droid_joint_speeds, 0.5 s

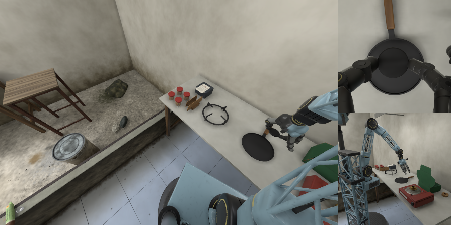R joints -10 12 -27 128 5 26 95, 585 -157 154, 25 -13 -96, -44 -90 1, 49, tips 0 -40 176, 30 94 177, 0 33 178, -30 102 174. Torso joints 431. Base. Camera 4 240 756, 52 30 -80, 50 -87 0

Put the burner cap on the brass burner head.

[0.48, -0.11, -0.09, 0.14, 0.21, -0.03, -0.62, 0.77, 0.000, 0.000, 0.000, 0.000, 0.000, 0.000, 0.000, 0.000, 0.000, 0.000, 0.000, 0.000, 0.000, 0.000, 0.000, 0.000]
